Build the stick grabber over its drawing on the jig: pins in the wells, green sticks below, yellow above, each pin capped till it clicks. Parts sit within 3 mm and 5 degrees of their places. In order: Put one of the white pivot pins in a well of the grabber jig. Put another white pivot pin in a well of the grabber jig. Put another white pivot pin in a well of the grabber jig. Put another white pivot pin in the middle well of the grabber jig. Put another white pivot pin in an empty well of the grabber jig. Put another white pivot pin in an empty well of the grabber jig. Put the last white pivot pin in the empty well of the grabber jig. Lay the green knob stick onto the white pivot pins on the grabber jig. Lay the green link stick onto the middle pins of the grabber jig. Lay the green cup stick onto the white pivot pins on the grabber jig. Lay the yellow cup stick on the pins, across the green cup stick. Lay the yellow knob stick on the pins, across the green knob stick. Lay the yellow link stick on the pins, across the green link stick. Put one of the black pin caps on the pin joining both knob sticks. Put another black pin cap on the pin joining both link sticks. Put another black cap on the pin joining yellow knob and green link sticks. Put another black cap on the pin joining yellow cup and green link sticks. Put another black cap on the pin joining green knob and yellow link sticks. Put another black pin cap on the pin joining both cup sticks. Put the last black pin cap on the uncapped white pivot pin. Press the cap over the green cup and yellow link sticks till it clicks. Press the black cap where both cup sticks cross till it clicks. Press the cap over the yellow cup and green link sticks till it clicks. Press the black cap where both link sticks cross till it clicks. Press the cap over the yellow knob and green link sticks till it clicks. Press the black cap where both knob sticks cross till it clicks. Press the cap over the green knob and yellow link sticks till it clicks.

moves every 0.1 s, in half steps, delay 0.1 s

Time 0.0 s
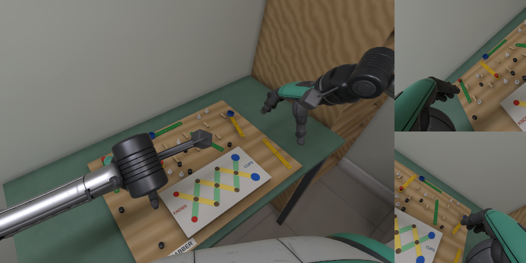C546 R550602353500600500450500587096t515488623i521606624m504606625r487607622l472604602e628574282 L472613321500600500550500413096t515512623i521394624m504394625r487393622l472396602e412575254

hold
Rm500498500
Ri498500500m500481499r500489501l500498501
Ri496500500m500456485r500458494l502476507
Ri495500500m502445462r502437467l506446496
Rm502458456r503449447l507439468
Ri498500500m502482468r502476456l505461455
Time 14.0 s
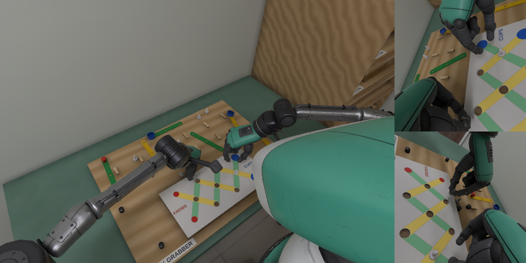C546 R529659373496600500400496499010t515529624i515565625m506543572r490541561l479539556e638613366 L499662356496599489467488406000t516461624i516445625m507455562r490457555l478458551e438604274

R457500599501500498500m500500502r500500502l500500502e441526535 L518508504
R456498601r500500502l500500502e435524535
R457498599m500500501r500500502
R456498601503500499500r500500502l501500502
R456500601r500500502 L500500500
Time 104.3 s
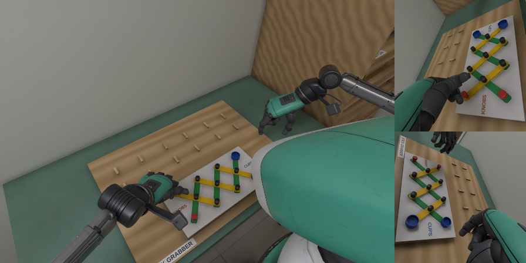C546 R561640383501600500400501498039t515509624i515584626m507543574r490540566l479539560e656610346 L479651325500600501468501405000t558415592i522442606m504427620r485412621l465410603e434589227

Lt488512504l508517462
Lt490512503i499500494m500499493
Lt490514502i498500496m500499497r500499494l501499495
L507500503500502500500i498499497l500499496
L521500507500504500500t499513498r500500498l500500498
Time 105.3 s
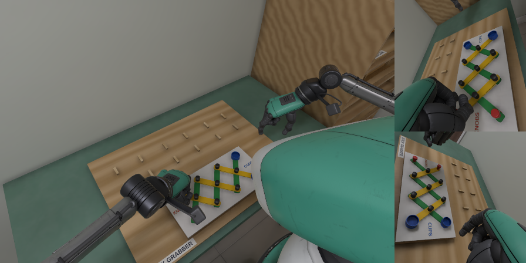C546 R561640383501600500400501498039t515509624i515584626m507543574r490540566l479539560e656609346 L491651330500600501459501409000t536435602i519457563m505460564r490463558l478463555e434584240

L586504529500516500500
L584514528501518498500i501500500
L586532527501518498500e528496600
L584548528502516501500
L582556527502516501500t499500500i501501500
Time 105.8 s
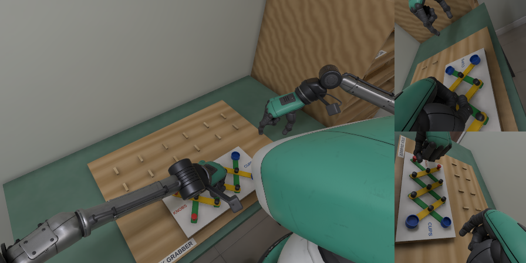C546 R561640383501600500400501498039t515509624i515584626m507543574r490540566l479539560e656609346 L516656338500600500444500417000t535435602i520457563m505460564r490463558l478463555e440580271

L570552524501514498500
L551538518501510498500
L528522510
L512508503502502501500
hold
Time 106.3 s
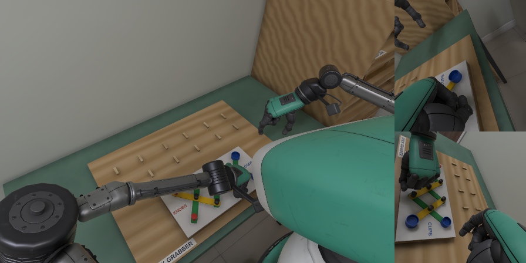C546 R561640383501600500400501498039t515509624i515584626m507543574r490540566l479539560e656609346 L530666343500600500437500422000t535435602i521458563m505460564r490463558l478463555e446586285

L498500499
hold
L498508499
L496522498501500498500
L496534498e497520503
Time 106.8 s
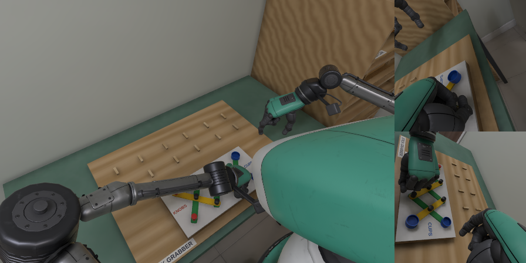C546 R561640383501600500400501498039t515509624i515584626m507543574r490540566l479539560e656609346 L530667343499600501437500423000t535435602i521458563m505460564r490463558l478463555e446587285

L497536497
L497532497
L494538493
L494540493m500499502
hold
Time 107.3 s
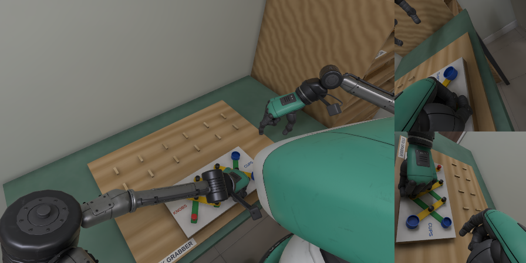C546 R561640382501600500400501498039t515509624i515584626m507543574r490540566l479539560e656609346 L530671343501600504436504423000t535435602i521458563m505460562r490463558l478463555e445591285

R498502504 L498502504500500500500
Lm500499503
hold
hold
hold
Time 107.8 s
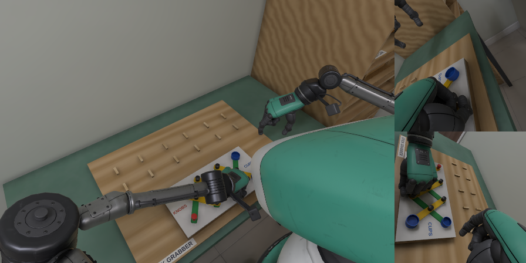C546 R561641383501600500400501498039t515509624i515584626m507543574r490540566l479539560e656610346 L530671344502600506436506423000t535435602i521458563m505460564r490463558l478463555e445592284

L500502500
Lm501499501
hold
hold
L500502500497500501500
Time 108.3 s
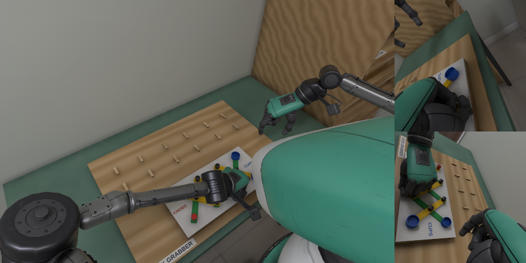C546 R561640383501600500400501498039t515509624i515584626m507543574r490540566l479539560e657609346 L530671344501600505436505423000t535435602i521458563m506459564r490463558l478463555e445592284

L501488498492498503500
L501476498488498503500m499500501
L501476512490500502500e519464512
L503486528m499501499e519478517
L504494552e522490525
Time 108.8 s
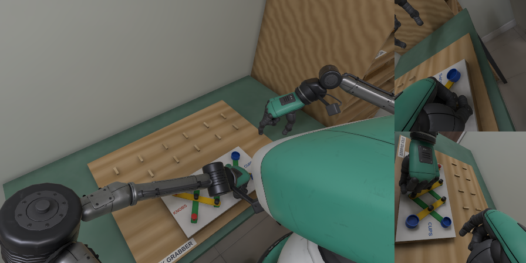C546 R561640383501600500400501498039t515509624i515584626m507543574r490540566l479539560e656610346 L530667344500600500437500423000t535435602i521458563m505459565r490463558l478463555e447587286

L505494568
L506498562
L504502541
L500516520
L499528506
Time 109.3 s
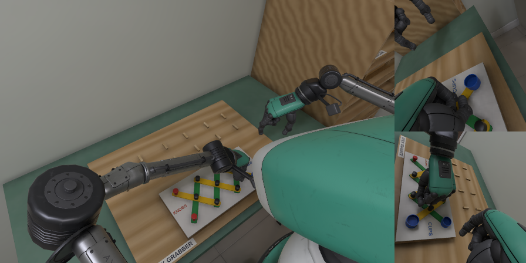C546 R561641383501600500400501498039t515509624i515584626m507543574r490540566l479539560e657609346 L531666358500600499437499423000t535435602i521458563m505460564r490463558l478463555e453586293

L499534497
L497530497
L494534493
L494538493
L494538493m501499501
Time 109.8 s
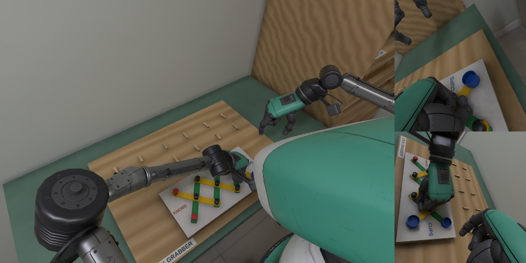C546 R561640382501600500400501498039t515509624i515584626m507543574r490540566l479539560e657609346 L531671359501600502436502423000t535435602i521458563m505461563r490463558l478463555e453590294

hold
hold
L494504493m500498502e505486502
L493476497m500498503e505472498
L487472505e501476494
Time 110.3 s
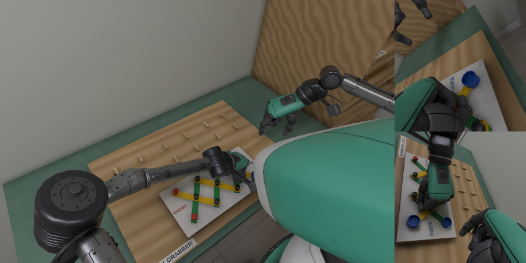C546 R561641382501600500400501498039t515509624i515584626m507543574r490540566l479539560e657609346 L531670358500600502436502423000t535435602i521458563m506460564r490463558l478463555e453589293

L473480508
L449490511m500501499
L434494515
L441498516
L458502510
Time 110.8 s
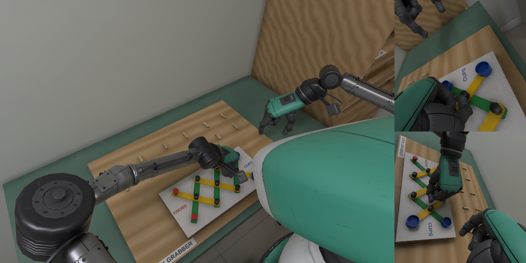C546 R561640383501600500400501498039t515509624i515584626m507543574r490540566l479539560e657609346 L519666361500600499437499423000t535435602i521458563m506460564r490463558l478463555e448588287

L480516506
L493528501
L499534497e505508509
L499532497
L496534494
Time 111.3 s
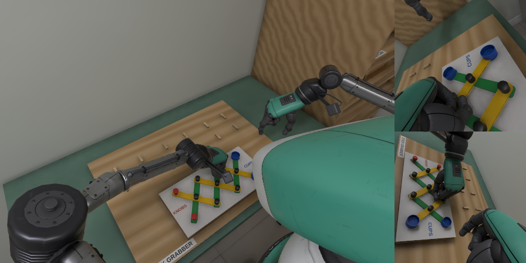C546 R561640383501600500400501498039t515509624i515584626m507543574r490540566l479539560e657609346 L516670363500600500437500423000t535435602i521458563m506460563r490463558l478463555e447590287

L495540491m499499501
hold
hold
Lm500499502
hold
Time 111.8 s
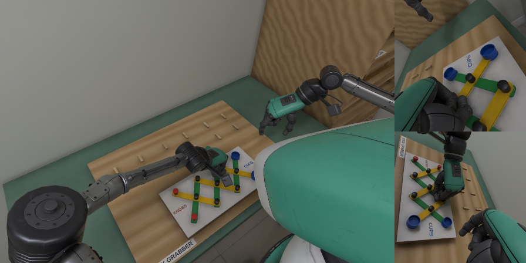C546 R561640382501600500400501498039t515509624i515584626m507543574r490540566l479539560e657609346 L516671363501600504437503423000t535435602i521458563m505460562r490463558l478463555e447591287

Lm500499503
Lm500498503
L495534491
L498506495m500498503
L500478496m500498503
L501472487
L500478470m500500499
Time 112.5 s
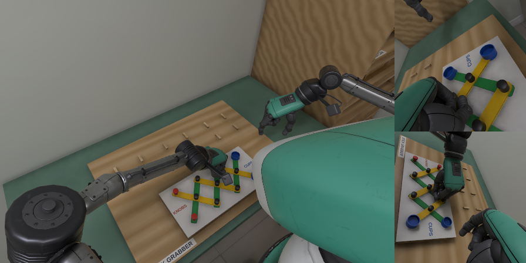C546 R561641383501600500400501498039t515509624i515584626m507543574r490540566l479539560e656610346 L515669362500600500437500423000t535435602i521458563m505459565r490463558l478463555e447590286

L498490445m500501498e485476469
L496496430
L496498439m500501499
L496502459
L498516479
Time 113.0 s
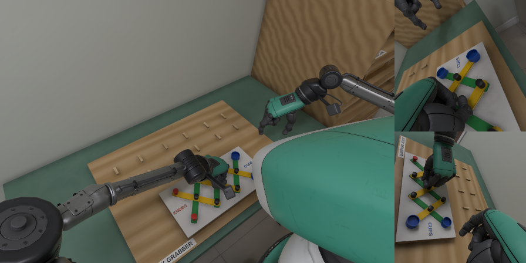C546 R561640383501600500400501498039t515509624i515584626m507543574r490540566l479539560e656609346 L515666349500600500437500423000t535435602i521458563m505459564r490463558l478463555e442585278

L499530493
L501536498
L499534497
L496534494
L495540491
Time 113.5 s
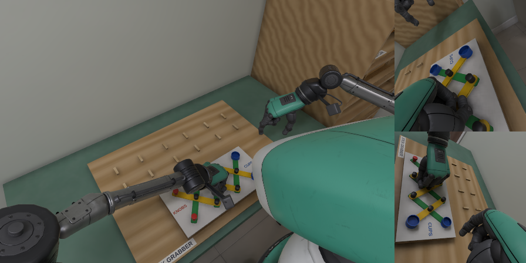C546 R561640383501600500400501498039t515509624i515584626m507543574r490540566l479539560e657609346 L515670347500600501437501423000t535435602i521458563m505460563r490463558l478463555e441588277

Lm500499502
hold
hold
hold
L496506494m500498503e508484508
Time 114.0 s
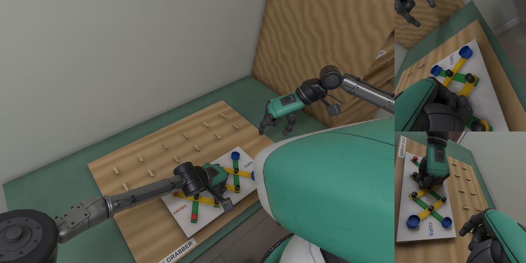C546 R561640382501600500400501498039t515509624i515584626m507543574r490540566l479539560e657609346 L515671347501600504436503423000t535435602i521458563m506461563r490463558l478463555e441589277

L498478495
L499472487
L500480470m500500499
L497490446m500501499
L495496432m500501499
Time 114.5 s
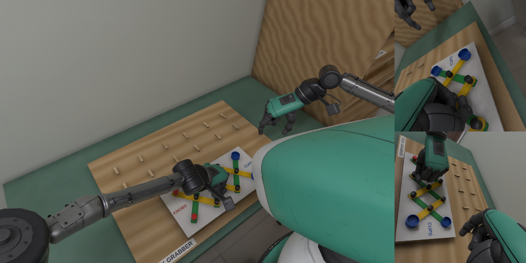C546 R561640383501600500400501498039t515509624i515584626m507543574r490540566l479539560e656609346 L514667342500600500437500423000t535435602i521458563m505459565r490463558l478463555e440585274

L494498438
L497502457
L500516480
L501530494e498514505
L499534497e501516512
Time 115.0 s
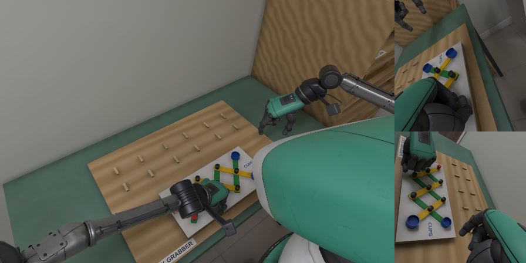C546 R561640383501600500400501498039t515509624i515584626m507543574r490540566l479539560e657609346 L514669331500600499437499423000t535435602i521458563m506460564r490463558l478463555e436587266

L497532497
L496534494
L494538493
L494538493
hold
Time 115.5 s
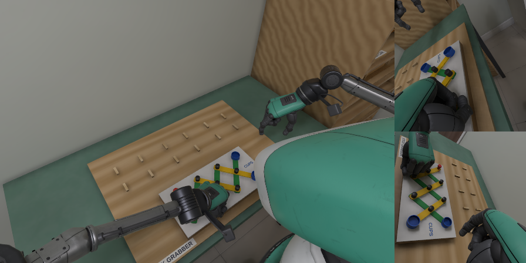C546 R561640382501600500400501498039t515509624i515584626m507543574r490540566l479539560e657609346 L514671331501600503436503423000t535435602i521458563m506461563r490463558l478463555e436589265

Lm500498502
hold
L494532493
L495504496m500498503
L496476500
L486472507
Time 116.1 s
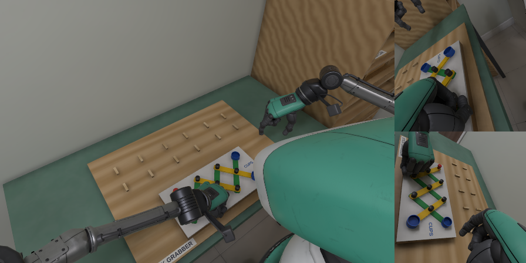C546 R561641383501600500400501498039t515509624i515584626m507543574r490540566l479539560e656610346 L513670330500600501437501423000t535435602i521458563m506459564r490463558l478463555e436588265

L474480510
L451492511m500501499e496480474
L434496515
L439496515
L458502510
